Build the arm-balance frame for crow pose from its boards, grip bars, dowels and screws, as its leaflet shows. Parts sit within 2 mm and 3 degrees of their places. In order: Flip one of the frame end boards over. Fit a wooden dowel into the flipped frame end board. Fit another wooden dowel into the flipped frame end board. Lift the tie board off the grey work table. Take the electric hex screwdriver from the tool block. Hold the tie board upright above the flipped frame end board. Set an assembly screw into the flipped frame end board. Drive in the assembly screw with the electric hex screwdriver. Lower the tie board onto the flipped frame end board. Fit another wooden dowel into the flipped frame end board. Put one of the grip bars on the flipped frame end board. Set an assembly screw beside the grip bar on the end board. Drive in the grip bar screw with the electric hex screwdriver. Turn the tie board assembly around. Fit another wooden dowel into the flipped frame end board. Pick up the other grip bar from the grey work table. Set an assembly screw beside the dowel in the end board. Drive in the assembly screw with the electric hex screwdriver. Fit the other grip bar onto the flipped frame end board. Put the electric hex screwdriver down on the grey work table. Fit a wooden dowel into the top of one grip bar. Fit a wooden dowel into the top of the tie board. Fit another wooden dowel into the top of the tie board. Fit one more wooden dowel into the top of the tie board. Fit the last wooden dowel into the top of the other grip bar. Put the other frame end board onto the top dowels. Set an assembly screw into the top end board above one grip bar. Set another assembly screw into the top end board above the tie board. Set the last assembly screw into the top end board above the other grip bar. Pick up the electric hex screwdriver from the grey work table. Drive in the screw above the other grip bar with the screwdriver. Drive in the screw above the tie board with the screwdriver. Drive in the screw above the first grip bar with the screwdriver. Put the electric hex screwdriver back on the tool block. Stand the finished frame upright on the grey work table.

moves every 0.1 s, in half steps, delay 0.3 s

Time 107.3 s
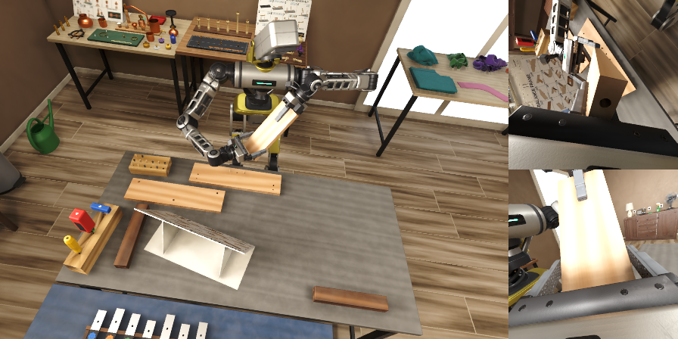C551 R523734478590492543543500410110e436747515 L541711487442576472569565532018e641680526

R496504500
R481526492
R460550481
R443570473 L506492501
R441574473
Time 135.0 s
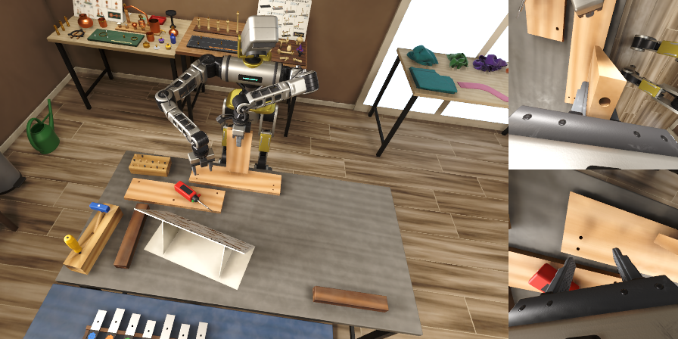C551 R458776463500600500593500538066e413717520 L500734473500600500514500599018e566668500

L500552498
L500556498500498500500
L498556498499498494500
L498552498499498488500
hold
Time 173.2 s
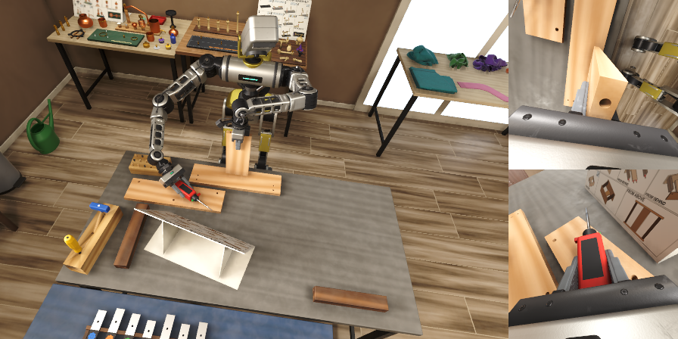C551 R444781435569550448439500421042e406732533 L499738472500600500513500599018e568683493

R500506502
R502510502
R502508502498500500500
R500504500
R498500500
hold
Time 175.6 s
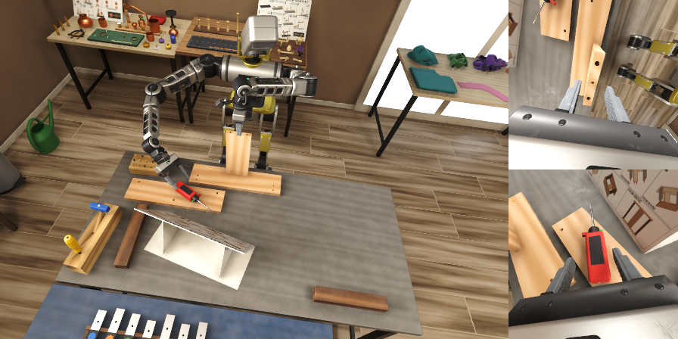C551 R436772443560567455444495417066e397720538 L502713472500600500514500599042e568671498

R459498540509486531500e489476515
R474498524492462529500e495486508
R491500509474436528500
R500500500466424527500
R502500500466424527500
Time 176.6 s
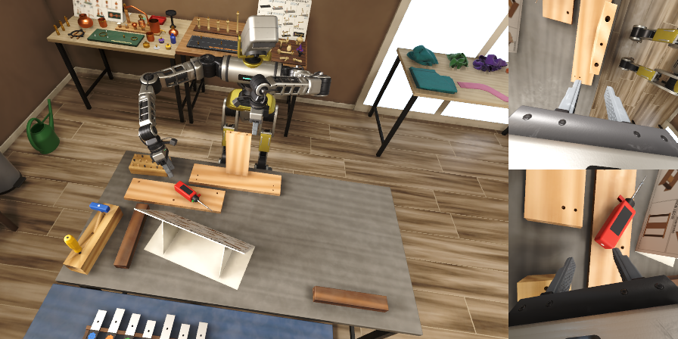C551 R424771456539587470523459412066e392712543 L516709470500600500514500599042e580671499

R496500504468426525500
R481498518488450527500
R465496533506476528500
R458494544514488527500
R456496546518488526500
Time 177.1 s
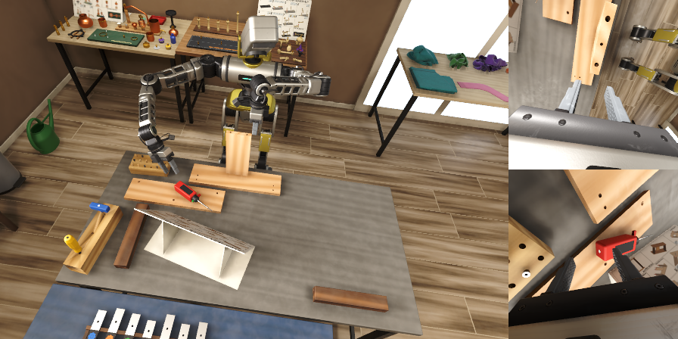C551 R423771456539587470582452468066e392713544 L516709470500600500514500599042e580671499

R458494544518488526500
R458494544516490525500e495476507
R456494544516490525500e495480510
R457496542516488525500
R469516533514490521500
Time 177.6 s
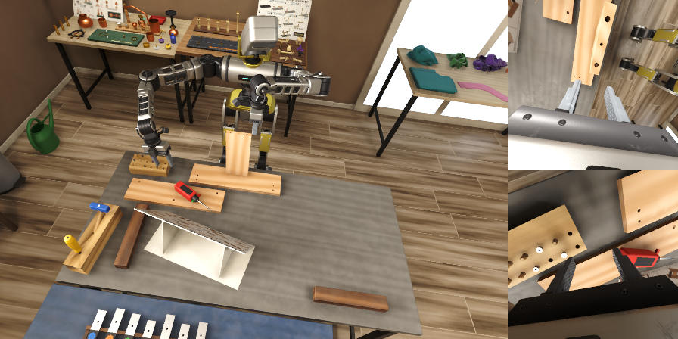C551 R413769467520597486595477479066e391709546 L516709470500600500514500599042e580671499

R478530520509494515500
R489524511
hold
hold
hold
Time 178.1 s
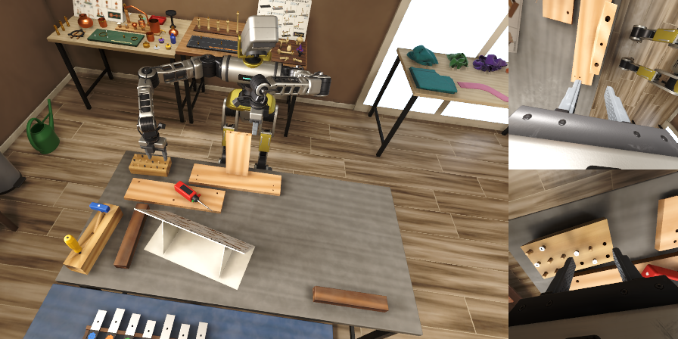C551 R403772477501600499599499486066e390707548 L516709470500600500514500599042e580671499

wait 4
L500502500
hold
hold
hold
R500516500500500500460
R498530500500500500460
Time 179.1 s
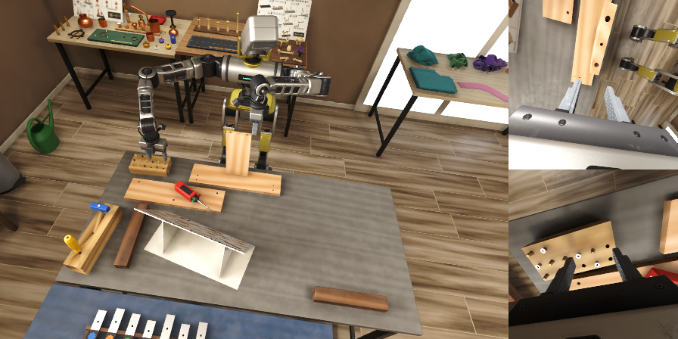C551 R403773477500600500599500487066e390707548 L516709470500600500514500599042e580671499

R498534500502500500463
R500528500
R500516500
hold
hold
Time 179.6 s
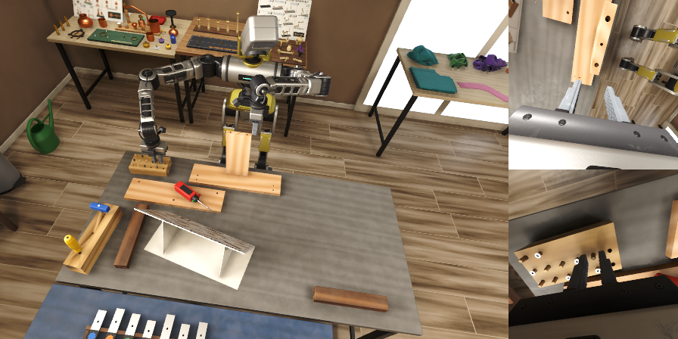C551 R402778477500600501599500487020e390709547 L516709470500600500514500599042e580671499

R500500500
R500500500500500500480
hold
hold
hold
R500496500
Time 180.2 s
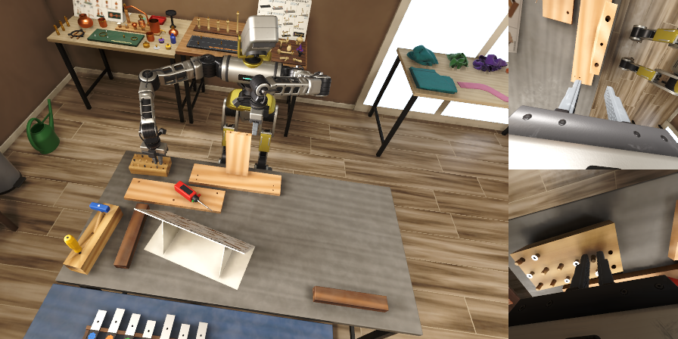C551 R402780477500600501599500487007e391710547 L516709470500600500514500599042e580671499

R500478500
R500458500
R502448500
R508448497
R528462494e503484490
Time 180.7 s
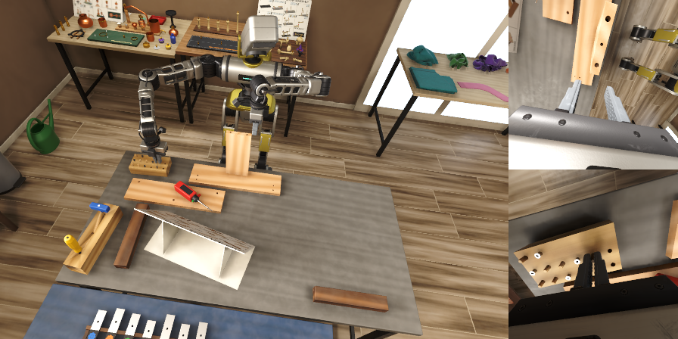C551 R402777477500600500599500487006e390709547 L516709470500600500514500599042e580671499

R551482487e508488479
R573500482e517498468 L502500500
R587512480e522502458
R593518480
R595518480
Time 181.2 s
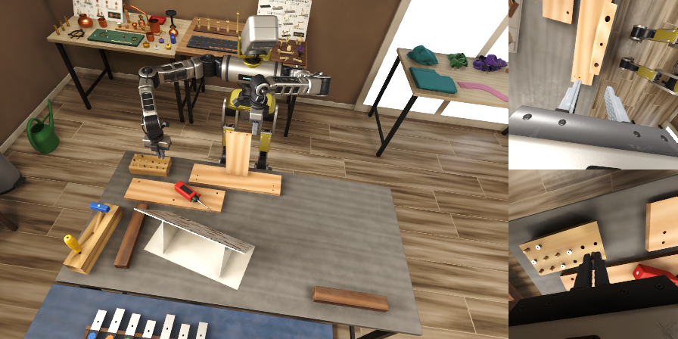C551 R410767475500600500599500486006e391705545 L516709470500600500514500599042e580671499

R593518480
R592516478
R589518480e544506450
R581522483e542504456
R553534487498500500500
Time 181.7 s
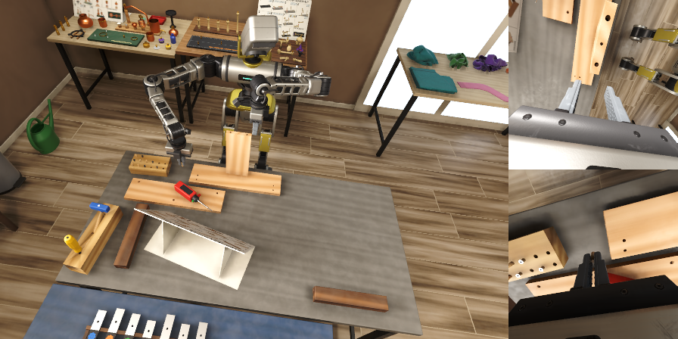C551 R436771470500600501599500487006e399707533 L516709470500600500514500599042e580671499

R526544494
R508530497
R502510500
hold
hold
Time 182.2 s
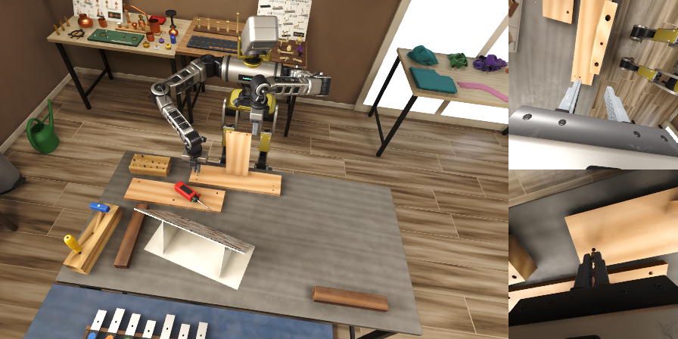C551 R450780466500600500599500487006e408711523 L516709470500600500514500599042e580671499

hold
R500506500
R500512500502500500500
R500518500
R500518500
R498512500
hold
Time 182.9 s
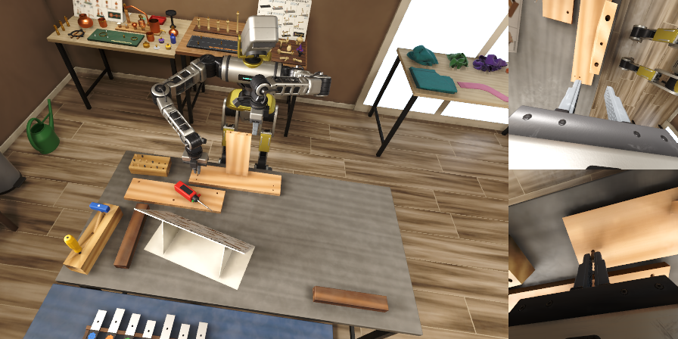C551 R451782466500600501599500487006e409712523 L516709470500600500514500599042e580671499

hold
R500514500
R500524502
R500530502
R500532502
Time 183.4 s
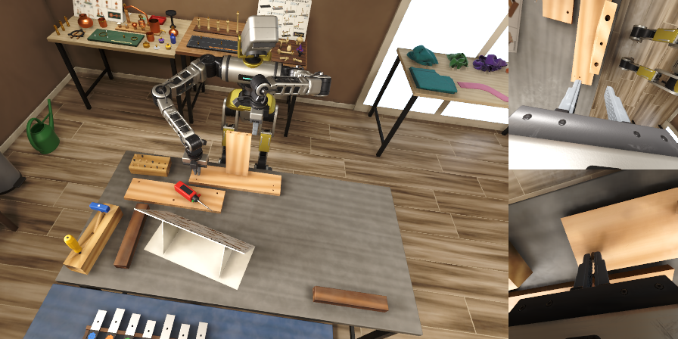C551 R450784466500600501599500487006e409713523 L516709470500600500514500599042e580671499

R500530502
hold
hold
hold
R500516502
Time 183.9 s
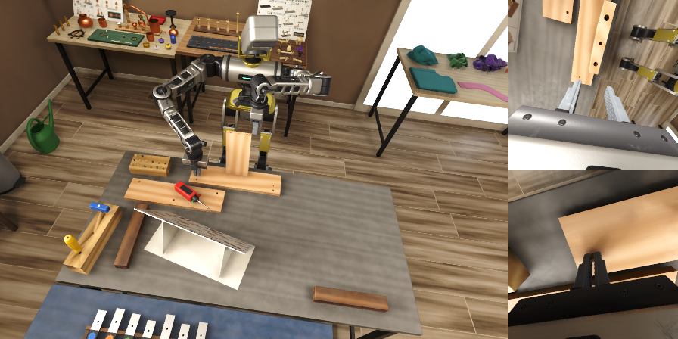C551 R450786466500600500599500486006e410714522 L516709470500600500514500599042e580671499

R500508502
R500506502
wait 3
R500504502500500500515
hold
R500502500
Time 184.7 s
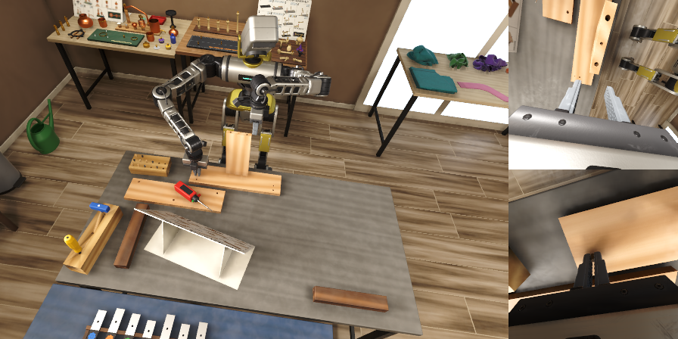C551 R450786466500600500599500486006e409714523 L516709470500600500514500599042e580671499

hold
R500496500
R500474500
R500454500
R500462500
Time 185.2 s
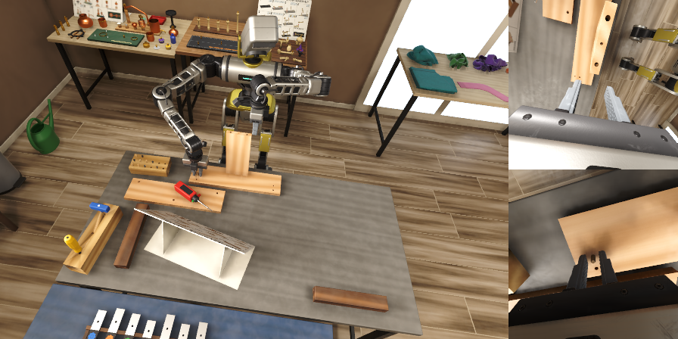C551 R451786466500600500599500486021e409714523 L516709470500600500514500599042e580671499

R500474500
R500466500e498480500
R500448500e496468500
R500440500
R500444500
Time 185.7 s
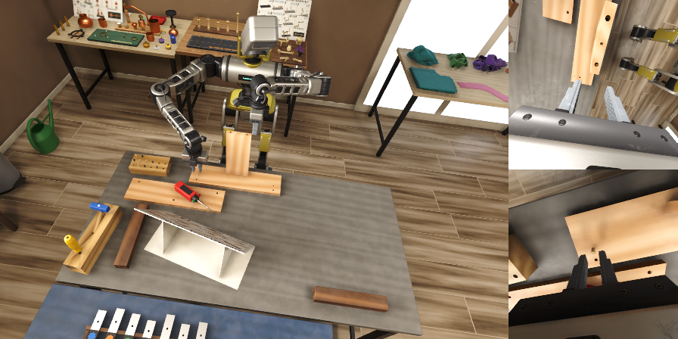C551 R450777466500600501599500486021e408711523 L516709470500600500514500599042e580671499

R500464500
hold
R500500500
hold
B501500500
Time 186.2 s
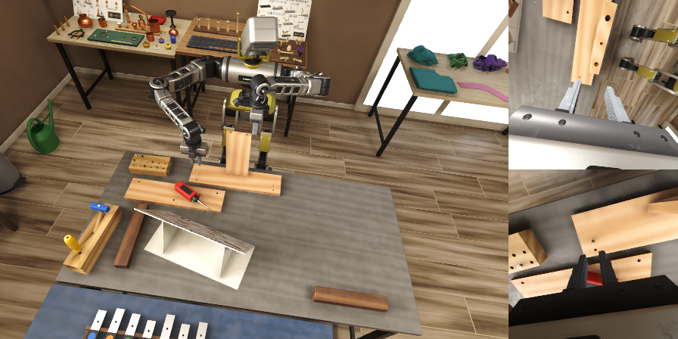C551 R451765466500600500599500486021e408704524 L516709470500600500514500599042e580671499

B509500497
B524500492
B540500486
B549499483
B550499483
B543499485
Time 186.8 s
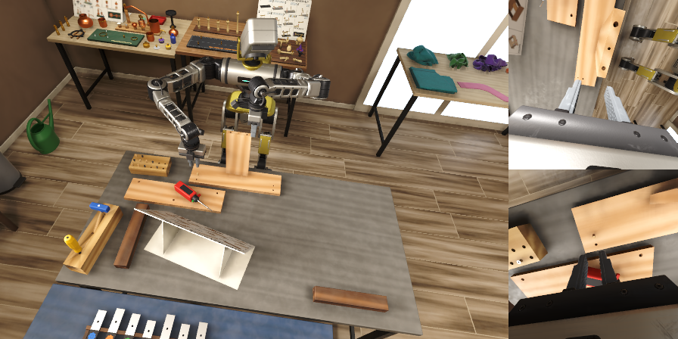C551 R448764461500600500599500485021e406704520 L514709464500600500515500599042e578671494

B530500489
B513500495
hold
hold
hold
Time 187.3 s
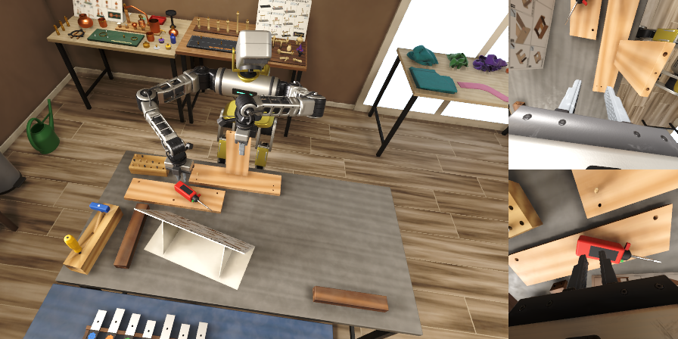C551 R438765442500600501598500480021e399704503 L503709441501600501521499598042e569671467

hold
hold
hold
R472508478486498501540
R446514457472496504540
R435516447466494505538
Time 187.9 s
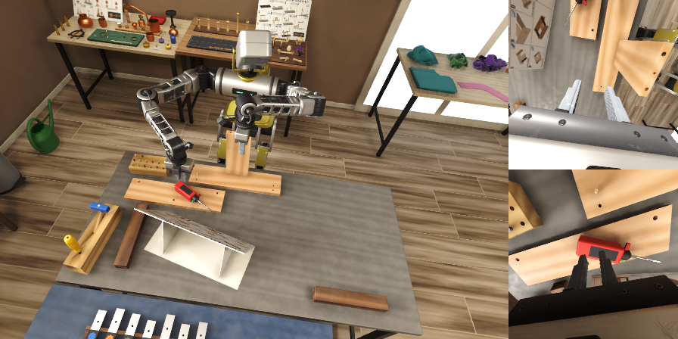C551 R438765443500600500598500480021e399704503 L504709442500600500521500598042e569671467

R435516447466494505500
R435514447466496505500
R435514449466496505500
R435514449466494505500
R435514449466494503500e486514521
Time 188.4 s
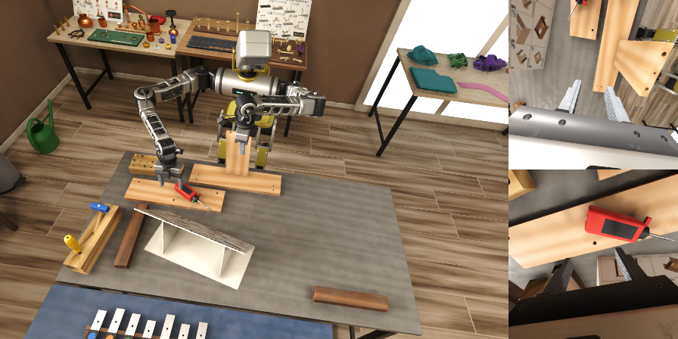C551 R425768432497597478599499483074e394707509 L504709442500600500521500598042e569671467

R437512447466496503500e489512517
R437512449466496505500
R435512449466496505500
R440512453468496505500
R459526465476496504500
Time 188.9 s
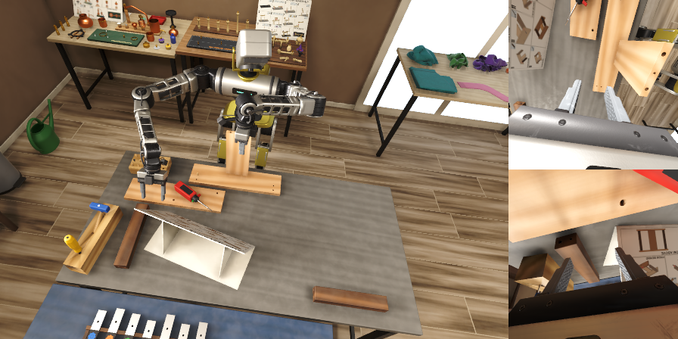C551 R407772418495586449599499488074e390711515 L504709442500600500521500598042e569671467

R478538480486498501500
R491528491
R498508498498500500500
R500500500
hold
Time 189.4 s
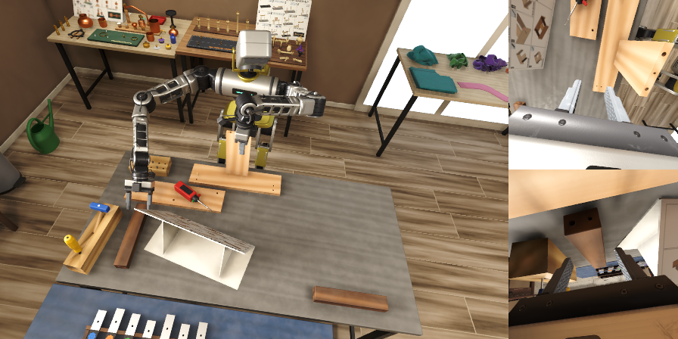C551 R394778408494571430600500492074e390718516 L504709442500600500521500598042e569672467

hold
hold
R499510484
R497522470
R500530472500498500500
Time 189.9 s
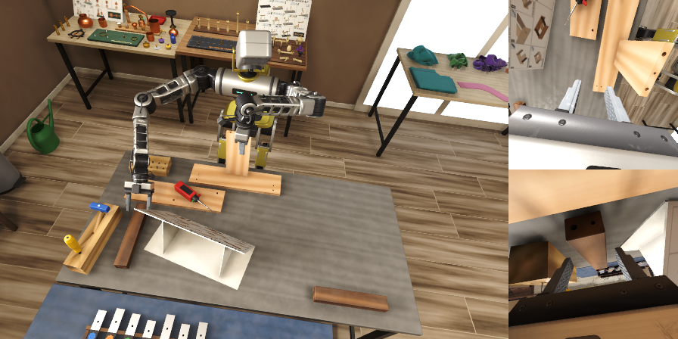C551 R394779408494571430600500492074e391719515 L504709442500600500521500598042e569672467

R498530482
R499532490
R499530494
R500520496
hold
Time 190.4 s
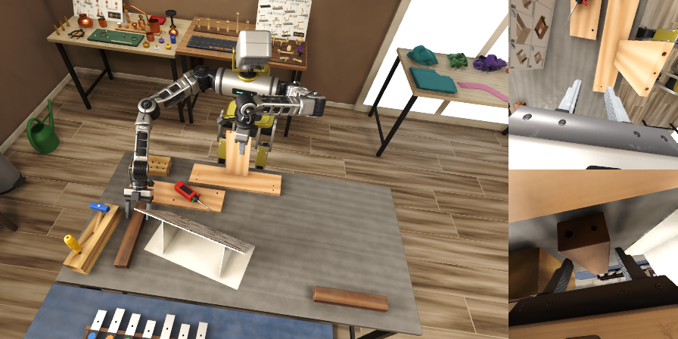C551 R393786402495571430600500493074e395723510 L504709442500600500521500598042e569672467

hold
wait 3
R500500502
hold
hold
hold
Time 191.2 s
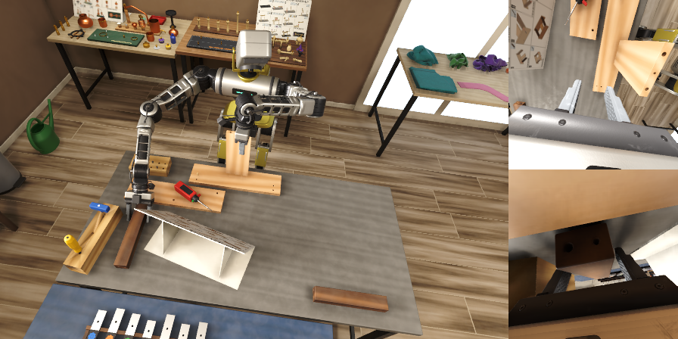C551 R393789402495571430600500493074e398725508 L504709442500600500521500598042e569672467

R500500500500500500460
R500500500500500500460
R500500500500500500460
R500500500500500500490
R500484500500500500490
R500456500500500500490e487472509
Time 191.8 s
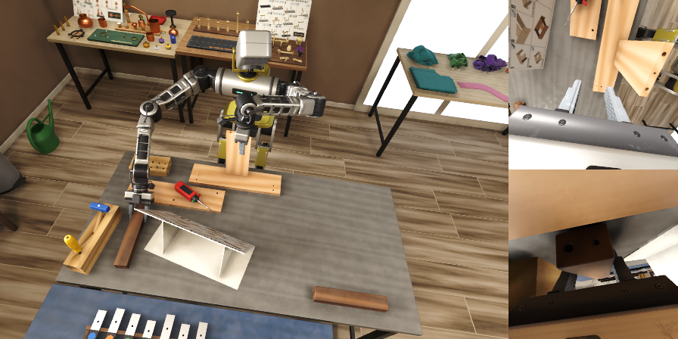C551 R393789402495571430600500493052e397725508 L504709442500600500521500598042e569672467

R500428498e483460508
R500412498
R500406500
R500396500
R500390498
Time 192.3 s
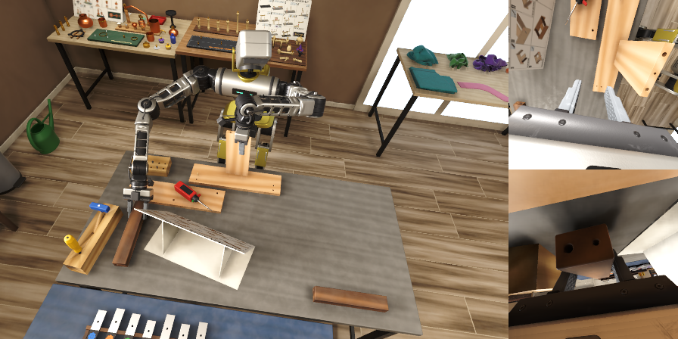C551 R393781402495572430600500493052e395720509 L504709442500600500521500598042e569671467

R500386498e491454509
R500386498e495452507 Le500500500
R500386500e498454502
R500388500
R500386498496500500490
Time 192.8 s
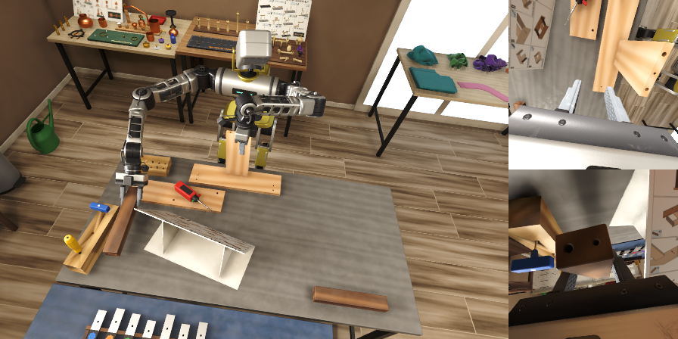C551 R393753402495572430600500493052e392709512 L504709442500600500521500598042e569671467

R500386498496500500490
R500386498496500500490
R502412500
R500456500
hold
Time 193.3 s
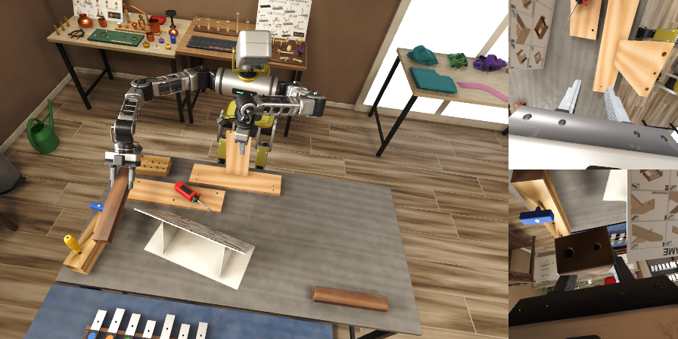C551 R393723402495572430600500492052e393697511 L504709442500600500521500598042e569672467

hold
hold
hold
hold
R500498500496500500500 B499500501
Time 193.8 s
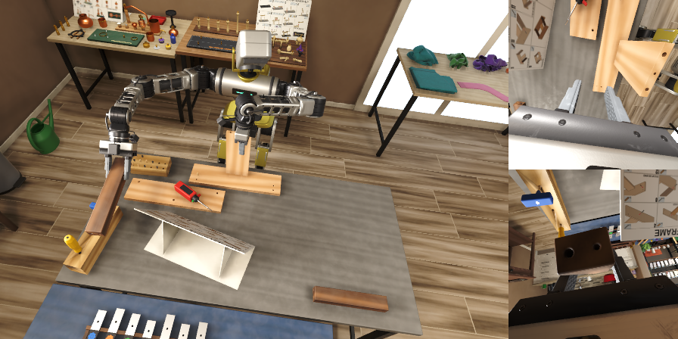C551 R393712402495571430600500492052e395693510 L504709442500600500521500598042e569672467

B496500508
B492500520
R504496500 B486500535
Re500492500 L504500502 B480499548
R504496500498498500500 B476498559
R502494502 L502498502 B473498567
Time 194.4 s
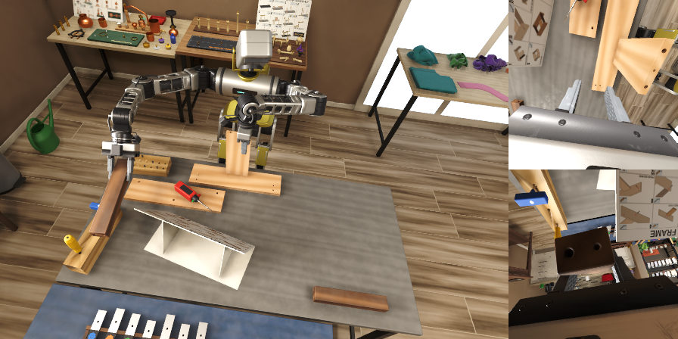C551 R398712401497571429600500495052e396693509 L507709443501600500518500598042e572672470

R502498500 B471498571
B471498572
B472498570
B474499565
B477499558
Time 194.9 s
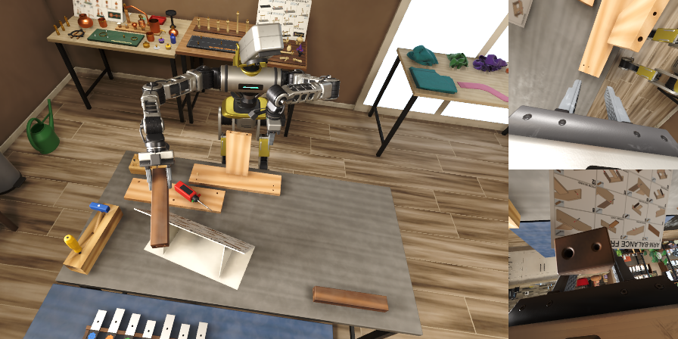C551 R438712392513571431598500519052e411692497 L534709459500600500495500600042e591672500

B481499547
R498498500 L498500500 B486499534
R496498500 B493500519
R496498498 L498500498 B496500505
R496498498498502500500 B489500493
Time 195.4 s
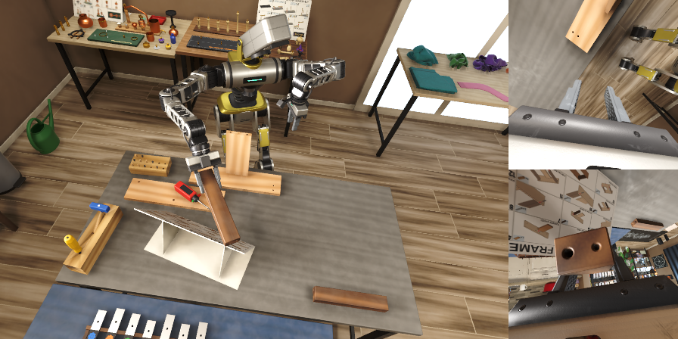C551 R479712394529571436591500541052e429692490 L557709481500600500472500596042e603672534

B475500483
L497496506 B460501475
R495492507 L497496506 B449502469
R496496502498500498500 L498498502 B443502465
B441502464
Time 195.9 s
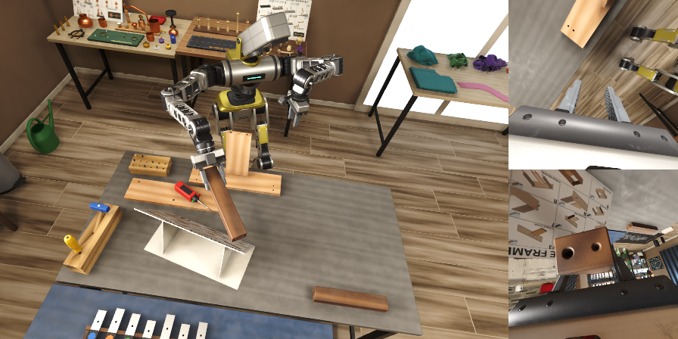C551 R478713399529571436591501541052e427692495 L556710487500600501471499596042e601672541

R500496500498500498500 B443502465
B450501469
B460501475
B473501483
R506500497 L504502498 B488500492
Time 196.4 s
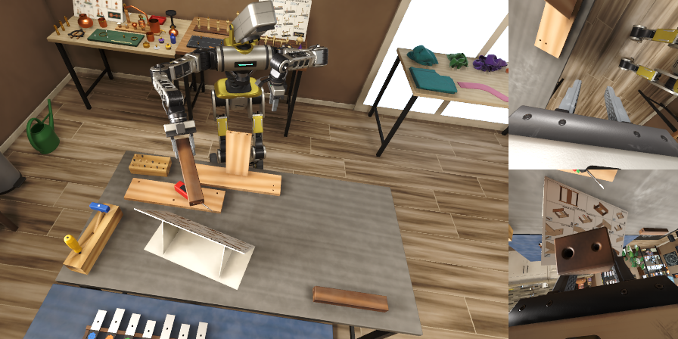C551 R446712435521571432596500529052e408692536 L535709511500600500484500599042e586672558

hold
hold
hold
hold
R498496500
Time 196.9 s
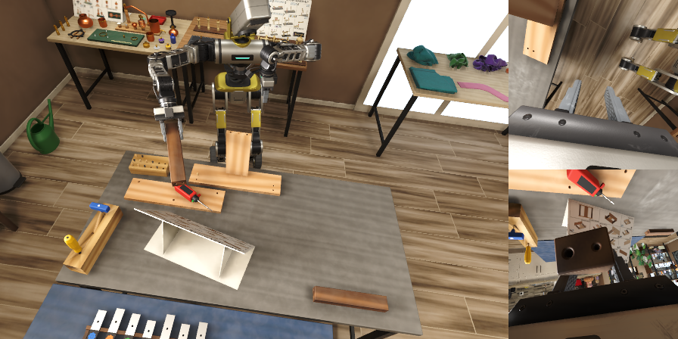C551 R435712450517570431597500524052e402692554 L527709522500600500489500599042e581672566

hold
hold
hold
B502500498
B512500491
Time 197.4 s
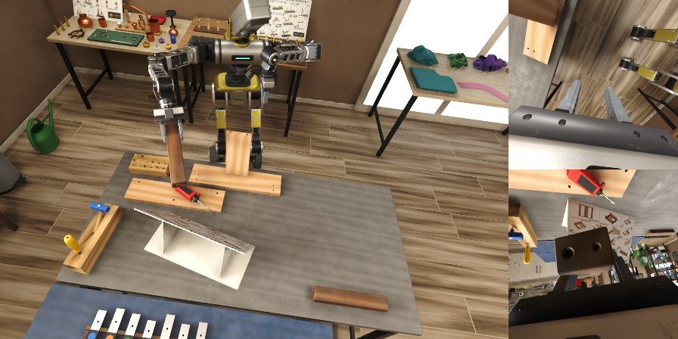C551 R435712450517571431597500524052e402692553 L527709522500600500489500599042e581672566

B526500481
R498502496 B540499470
B550498462
R496500500 L498500498 B557498457
B559498455
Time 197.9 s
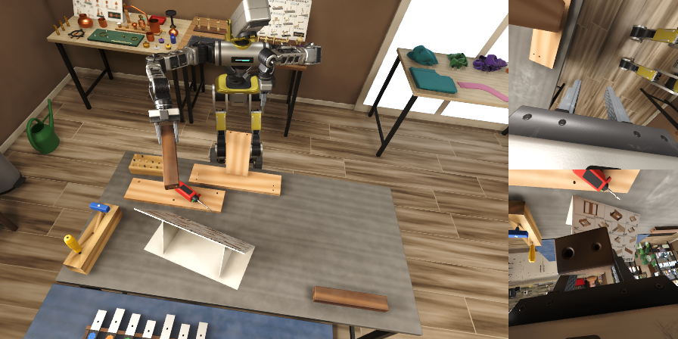C551 R428711445514570430598500520052e401692551 L524709514500600500493500600042e580672559

B556498457
B548498462
B537498471
B524499481
R502494502 B510500492
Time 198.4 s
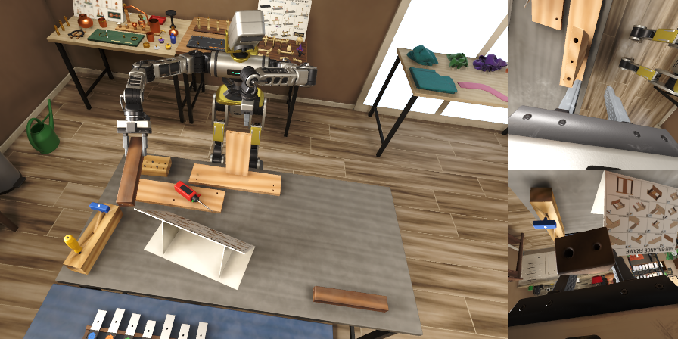C551 R400712428503571429600500504052e390693538 L505709480501600500509500600042e568672517

R504494502 L504498504
hold
hold
hold
hold
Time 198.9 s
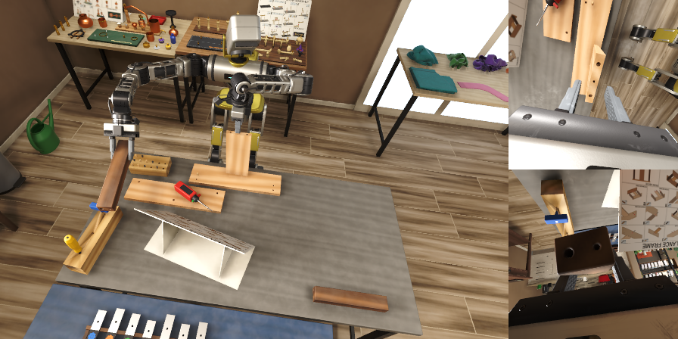C551 R391712425499571429600500499052e385693533 L499709472500600500514500599042e562672501

hold
R525504528505496490500 L483502487490504501500
R547512554514492477500 L464504473478508502500
R554514564518490472500 L455502470474510502500
R556514561518490472500 L459502469476516502500
R559512559518490472500 L476502480484544495500
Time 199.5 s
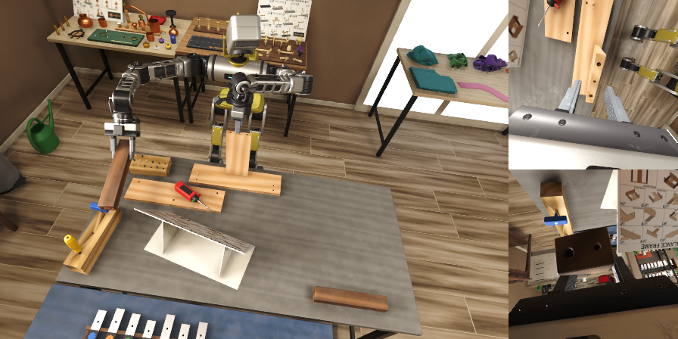C551 R393713427502572431600497500052e384693534 L498709470500600497515503599042e561671501

R561512557518490472500 L491502493493574487500
R569510550518490474500e495504508 L500500500497588484500e500506496
R570506538520496472500e500500500 L500500500498592482500
R546502522523524466500e502496496 L502498502498592482500
R515500507529552461500 L500500502498592482500
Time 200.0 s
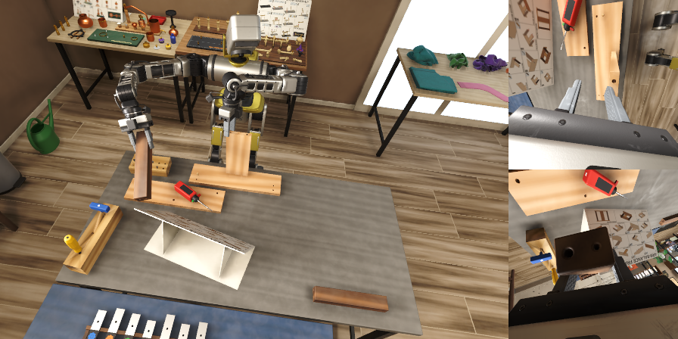C551 R409717443528579446596471506052e379696540 L489710464498598481548518586042e556672500

R500498502533566459500 L500500500498592482500
R500496500533568459500 L496500498497586484500
R502496500531568461500 L483500485487556489500
R500498500531568461500 L466502475480526496500e478492502
R498498500531568459500 L455504470476512500500
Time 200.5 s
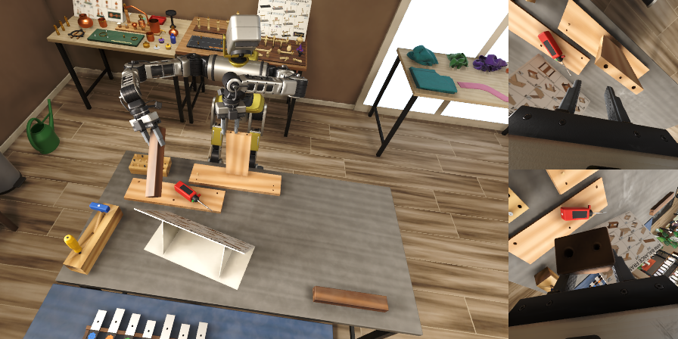C551 R418718448539580455577445469052e379695540 L489710464498598481598505518042e556674499

R498498500531568459500 L459502469476508500500
R500498500533568461500e500490502 L476500482484504501500
R506498501533564463500
R535498515527536469500 L500498500
R565504528524506476500 L500500500
